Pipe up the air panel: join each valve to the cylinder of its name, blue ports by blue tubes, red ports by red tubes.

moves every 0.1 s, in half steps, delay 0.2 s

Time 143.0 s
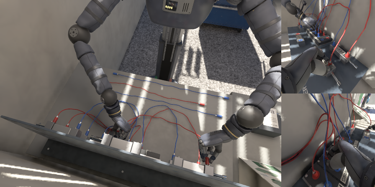C561 R470696293466560427594530481000t517536624i517557626m507545563r490543556l478541551e428624392 L562664269496563423591471471000t518463624i516441626m507455562r490457556l478458551e638622353

hold
R496502493500500500500t501515495i502483494 L501502491t500485495i503518494
R500502500t499500500i500499500 L501500502500500500500t499500500i500501500
R501502502t500499500i500501500 L501502502t500501500i500499500
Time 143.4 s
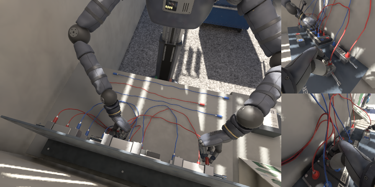C561 R470695293467560427594529481001t517536624i516558626m507545563r490543556l478541551e428624392 L562663269496563423591471471000t518463624i516441626m507455562r490457556l478458551e638622353

Rt501498500i501502500 Lt501502500i500498500
Rt501497499i500503499 Lt501503499i500497499
Rt500494500i499506499m500500502r500499502l500499501 L501500502t499506500i499494499m500500502r500501502l500501501
R502502508502502499500t499495500i499506499m500497504r500500504l501497503 L502504508500498500500t498506500i499495499m500501507r500500504l501503503
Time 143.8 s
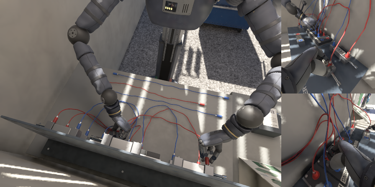C561 R470696293466560427594529481005t517533624i516561626m507545563r490543556l478541551e427625393 L562664269496563423591471471004t518466624i515438627m507455562r490457556l478458551e639622354

R504504513504506499500t498498501i499503500m500499507r500499504l501498505 L505506515498496501500t498503501i500498500m500501505r500501504l501502505
R504506520504508499500m500500504r500497504 L507506521496494501500t498501500i500501500m500502505r500503504l500501503
R504506520502508499500m500500503r500497504 L507504521496494501500m500502504r500503504l500500502
Ri500499500m500500502r500499504l500500502 L502504514r500501504l500500502
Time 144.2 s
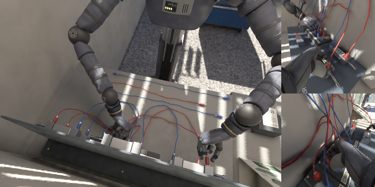C561 R471697296464561430593529478011t515528625i515566626m507543569r490541561l479539555e427627395 L563665272498562422592471474011t516471625i515434626m507457568r490459561l479461555e641622356

R501500504r500501503 Lr500499503
R500500500m500500502r500500502l500500502 Lm499499502r500500502l500500502
Rm500500502r500500502 Lr500500502
Rm500500502l500500502 Ll500500502
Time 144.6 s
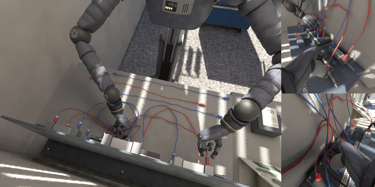C561 R471697297463562430593529477011t515529625i515565626m507543570r490541565l478539557e427628396 L563665273499562421593471476010t515471624i515435626m507458571r490459564l478461557e642623357

Rm499500502 L501498502m500499501
Rm499500502 Lm500499501l501500501
Rm500501502 Lm500499501
Rt500505500i500495500 Lt500497500i501506500m500499501
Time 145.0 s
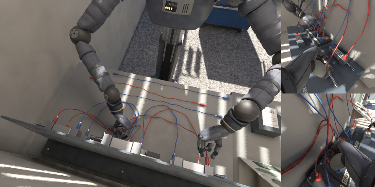C561 R471697297463562430593529477011t515529625i515565626m506543573r490540566l478539559e427628397 L563665274499562421593471475010t515471624i515435626m506457573r490460566l478461559e642623357

R500498500t500506500i500494500 L498498501499498498500t500496500
R502496499501502502500t500506500i500494500 L494496502497498499500i501507499
Rt500506500i501494500 Lt499496500i500506500
R500500500500500500500t500505500i501494500 Li500505500
Rt500506500i501494500 Lt500496500i501505500
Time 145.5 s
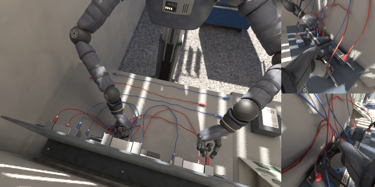C561 R471697297462562431592530476003t515534625i515560626m507544574r490540566l478539559e427629396 L563665274500561421593470477005t516468624i516441626m506456574r490460566l479461559e642623357

Rt500503499i500497499 Lt500496500i501506499
Rt500507497i501493497m500500498r500500498l501500499 Lt500499500i500503499
R499500498t501510496i502490496m500500497r500500497l501501497 L499500498t501495498i501506497m500500499r500500499l500500499
R498500492502496499500t501511496i502489496m500500497 L500500492502504499500t501491497i501509497m500500497r500500497l500500497
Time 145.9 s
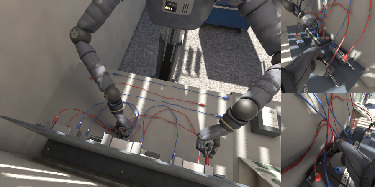C561 R471697297462562431592530476000t515537625i516556626m507544574r490540566l478539559e427629397 L563665274500561421593470477000t515465625i516445626m506456574r490460566l479461559e642623357

R496500489502494499500m500500497r500500497l501500497 L498500488502506499500
R493496485502494499500t500510497m500500497r500500497l501500498 L500498485502506499500m500500497r500500497l501500497
R493496485502494499500m500500497r500500497l500500498 L499496484502506499500i502510497m500500497r500500497
R493496483m500500497r500500497l500500498 L500496481m500500497r500500497l501499498
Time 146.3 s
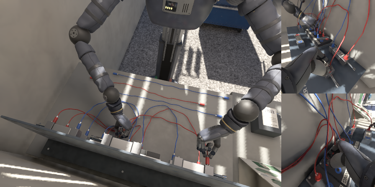C561 R471697297464562431593530479000t516538624i516556626m507544571r490540563l479540556e427627395 L563665273498562421592470474000t516465624i516446626m506456572r490460564l479461557e642623356

R490498482500498500500 L500498481500504500500m500500497r500500497l500500498
R492498482500498500500m500500497r500501497l500501498
L498500482m500500497r500499497l500500498
Rm500500497l500501498
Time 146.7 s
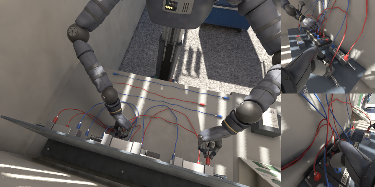C561 R471696297467563430594530482000t517538624i516556626m507544567r490540559l479540554e427623393 L563664273495563423591470470000t517465624i517447626m506456568r490460560l479460554e641622355

Rr500501498 Lt499491497m500500497
Lr499499498l500499499
Rm500501499r499501499l500501499
Lm500499499l500499499
hold
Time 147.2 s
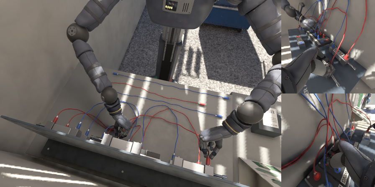C561 R471696297467564430594530483000t517538624i516556626m507545563r490542556l478542551e427623392 L563664273495563423591470470000t517465624i517447626m506455563r490458556l478459551e641622355

Lm500499499r500498499l500499499
R490500482 L496502480
R489502478500498500500 L495500477500502500500
R487502473502492499500 L495500470500506500500
R483500466502490499500e503452461 L496500461500510500500
R482500462501490497500 L496500455500510500500
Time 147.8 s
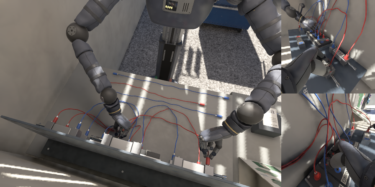C561 R470696296468564430594530484000t518538624i517556626m507545563r490542556l478542551e426623392 L563664272494564423590470469000t518465624i517446626m506455563r490457556l478458550e641622355

R480498458499492498500 L498500453500508500500
R484500463 L496502455500504500500
Lt496494499i500510497m500500501r500501501l500500501
hold
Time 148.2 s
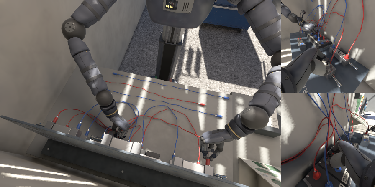C561 R469696295474566429595529492000t519541624i517558626m507545563r490542556l478542551e427613385 L563663271489566425587471461000t520463623i517445626m506455563r490457556l478458550e638621353

R485502465 Lm500501502r500501502l501501502
hold
hold
R494502489500500500500r500501500 L500502487498500501500t497496499i501507498
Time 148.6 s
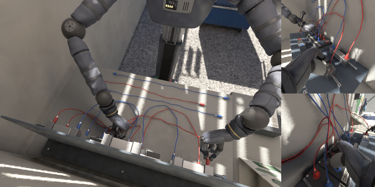C561 R469696295474566429595529492000t519541624i517558626m507545563r490542556l478542551e427613385 L563663271489566426587471461000t519463624i516445627m506456564r490458558l478459552e638621352

R501500510t496502499i500491497m500500502r500500501l500499501 L504500511t499499499i500503499
R504500513t497494500i500500498m500497505r500499506l501498505 L503500516t501501500i500499500
R503494516t498489500i500506499m500499509l500499506 L503494518t501502500i500498500
R508478533t498489500i499507499r500499504l501499507 L509478535499500498500t502502500i500497500e524482509
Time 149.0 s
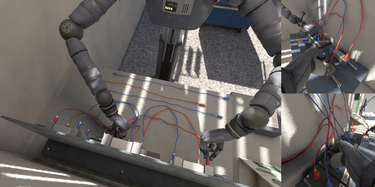C561 R470696296474566430595529493000t517539624i516558626m507545564r490542557l478541551e425613387 L563664272489565425587470461000t518465624i516445627m506456565r490458558l479459552e641621354

R512458551500502500500i499506500m499500505r500498504 L514464550499498498500t501504500i500495500
R507442561500510500500t500498500i499503500m499500502l501499503 L520470559499488503500t498508500i499490499m500500502r500500502l500501502
R499428563497518499500i500501500m500500502r500500502 L525486561499478504500t497505500i499492499m500500504l500501504
R489424558495526497500r500501502 L528506554497472505500t497502500i499495499r500503504l500501503
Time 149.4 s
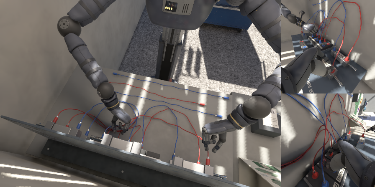C561 R471688306472566430595529489011t515528624i515565625m506543573r490539564l479539559e418615397 L566658282492565424589470465007t519469624i516439626m506456565r490458558l478460553e649616359

R483424552493532498500 L526520544495468506500t498499500r500502504
R478426549493536498500i500499500 L525528538495466506500m500500502l500500502
R477430547492536496500 L525530534496466508500t499500500i500501500m500500502r500500502
R477446547492536496500 L525532534496466508500t499500500m500500502r500500502
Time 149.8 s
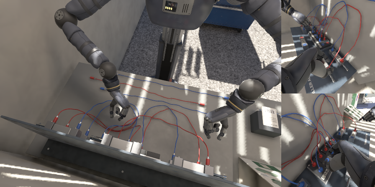C561 R468671318458564435591526467011t515529624i515565625m507544574r490540566l479539560e412615411 L573661292507563423595473487011t516471624i515434625m506456569r490460563l478461556e656617369

R479462546493536498500 L525530534495466506500m500500502r500500502l501500502
R479482546495536497500 L525528534495466506500m500500502
R479500546495534497500e497508524 L525528534495464506500m500500502r500500501
R477514547493534498500 L525530534495464506500m500500502
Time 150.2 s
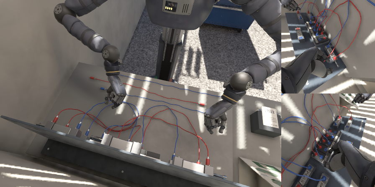C561 R462662328444562445579522443010t515529624i515565625m507544574r490540566l479539560e410616419 L579668299523561425597478512011t515471624i515435625m506456572r490460565l479461559e658622377

R477522547493536498500 L525530532495466506500
R477530547493536498500 L525530532495466506500m500500502
R477532547493536498500 L525530534495466506500
R477534547493536498500 L525528534495466506500
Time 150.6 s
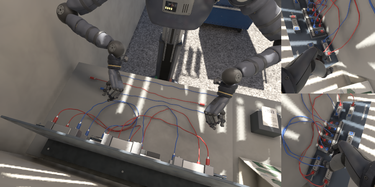C561 R457666338434561457565517426010t515529624i515565625m507544574r490540566l479539560e410618423 L584673306537561430592483534011t515471624i515435625m506456573r490460566l479460559e658628384

R477536547495534497500 L525528534495464506500
R477538547495534497500 L527528533495464506500
R476540545493536498500 L527530533495466504500
R476542545493536498500 L527530531495466504500
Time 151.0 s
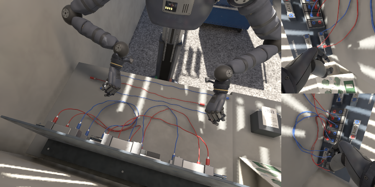C561 R451674350425561474540512409010t515529624i515565625m507544574r490540566l479539560e413625430 L591680315553561441579489560011t515471624i515435625m507456575r490460566l479460559e654638396

R477542547495536497500 L525530532495466506500
R475540548495534497500e511518515 L525528534495466506500
R475540546493534498500e511516513 L527528533495466506500
R475540546493534498500 L527528531497466505500
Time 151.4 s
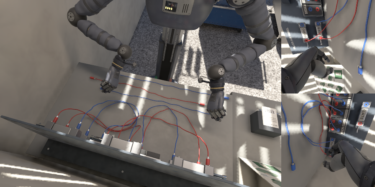C561 R446683361422562492515506401010t515529624i515565625m507544574r490540566l479539560e416631434 L597687322564562454562495579011t515471624i515435625m507456575r490460566l479460559e649645405

R476542545495534497500 L526530530497468505500
R478546538495530497500 L523536526497472503500
R484550528495524497500 L517542522497476503500e479516519
R491548518497514499500 L510544512499486503500
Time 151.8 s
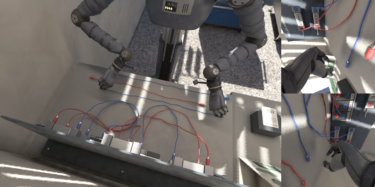C561 R441691370423563507493502400010t515529624i515565625m507544574r490540566l479539560e418633436 L603693328570563467544499590011t515471624i515435625m507456575r490460566l479460559e645648411

R494542508500506500500 L506542505498494501500
R499528503 L501526502
hold
L500500500
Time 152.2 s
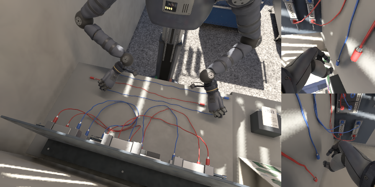C561 R439702374424564513484500401010t515529624i515565625m507544574r490540566l479539560e421638438 L605702331572564473535501594011t515471624i515435625m507456575r490460566l479460559e641651415

hold
hold
R501518502 L498518501503500501500
R501538502500498500500 L498536501
R501540502 L498538501
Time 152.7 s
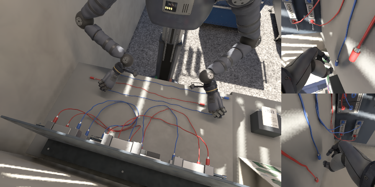C561 R439703374424564512484500401010t515529624i515565625m507544574r490540566l479539560e422638438 L605703331572564473535500594011t515471624i515435625m507456575r490460566l479460559e641652415

R500530500 L498530501
R500518500 L500516500
hold
Rt500501500 L500502500
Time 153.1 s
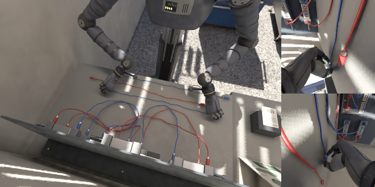C561 R439709374424564512485500401010t515529624i515565625m507544574r490540566l479539560e424640438 L604709331572564473535500594011t515471624i515436625m507456575r490460566l479460559e639653415

Rt501507498i501493498m500500498r500500499l500500498
Rt502513496i502487496m500500497r500500497
Rt502514496i503486496m500500497l501500497 Lt501500500
Rt501508498i501492498m500500497r500500497 Li500499500
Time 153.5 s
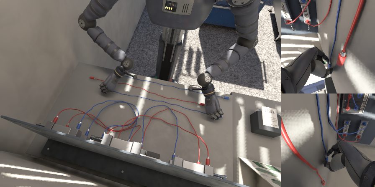C561 R439710374424564512485500401003t515534623i516560624m507544573r490540565l479539558e424641438 L604710331572564473535500594011t514471624i515436625m507456575r490460566l479460559e638653415

Ri501493498m500500497r500500497l501501497
Ri501492498m500500497 Lt501496500i500503500
Rt501508498m500500497r500500497l500500498 Lt501495500
Rt501510497i502490497m500500497l500500498 Li501504500
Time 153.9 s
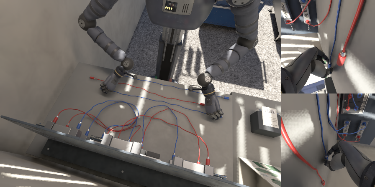C561 R439710374424564512485500401002t515535623i516559624m507544569r490540561l479540555e424641438 L604710331572564473535500594010t514471624i515436625m507456575r490460566l479460559e638653415

Rt501511497i502489496m500500497r500501497l500500498 Lt501495500i501505500
Rt501513496i502487495m500500497l500501498 Li501505500
Rm500500497r500501498l500501498 Lt501496500i501506500
Rt502513496m500501498r500501498 Lt500499500i501507500
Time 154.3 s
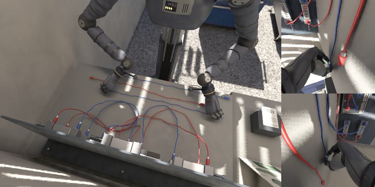C561 R439710374424564512485500401001t515536623i516559624m507544565r490541558l479540553e424641438 L604709331572564473535500594004t515465624i515438626m507456575r490460566l479460559e638653415

Rl500501499 Lt500496499i501506498m500500499
Lt501490496i502512495m500500497r500499498l500500499
Rr499502499 Lt502483494i503517493r500500497l500500497
Lt502483494i503518493m500500497r500500497
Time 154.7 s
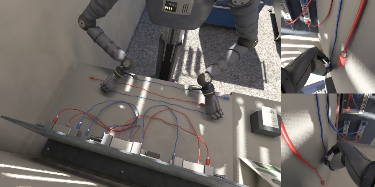C561 R439710374424564512485500401001t515536623i516559624m507545563r490542556l478541551e424641438 L604709331572564473535500594002t515464624i515440626m507456573r490460565l479460559e638653415

Lm500500497r500500497l501499498
Lm500500497r500500497l501499498
Lm500500497r500500497l501499498
Lm500500497r500500497l500500498
R501498502 L501500502
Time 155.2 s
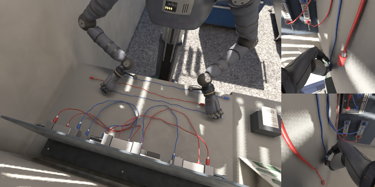C561 R439710374424564512485500401001t515536623i516559624m507545563r489543556l478542551e424641438 L604709331572564473535500594000t515463624i516440626m507456570r490460561l479460556e638653415

R501480502500496500500 L501482502502504499500m500500497r500499497l500500498
R500460500500490500500t502510497i502489497e477474501 L500460500502508499500
R503444495503482501500t501505499i501494499m500500499 L497446497500518500500t501489496i502512496m500500497l500499498
R508440487505474503500t501503499i501496499 L488444495500526500500t501493498i501508498r499499499
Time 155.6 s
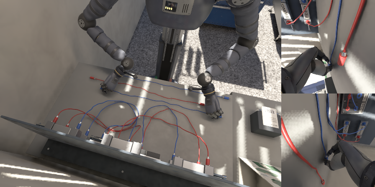C561 R440707374424564510487500401002t515536623i516559624m507545563r489543556l478542551e422638439 L604707331571564472537500593001t515464624i516440625m507456566r490459558l479459553e641651415

R518440469508468504500m499500500 L472446484503532501500m500499498r499498499
R525442454508466504500t501506499i501494499r500500501 L456448472503534501500t501493498
R527442445508466504500i500495499m500500501 L447450466500534500500r500499500e519482454
R529442445508464504500 L445452465500534500500
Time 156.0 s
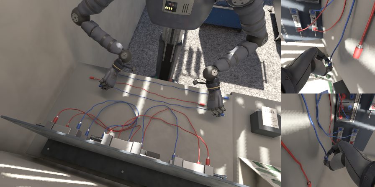C561 R442694369422562497507504400003t516534624i516559625m506545562r489543556l478542551e416631437 L600695328564565459555499584002t515464624i515440626m507455563r490458556l478458551e648646410

R529442447506464505500t501508498i501493498 L446450467501536502500t501492497i501509497
R529442447505466503500t501509497i502491497r500500499 L448450468501536502500
R529444447507466502500t501511496i502489496 L448450468501536502500t501490497i502511497
R529448445507464502500t501512496i502487496 L447450466501534502500t502488496i502512496
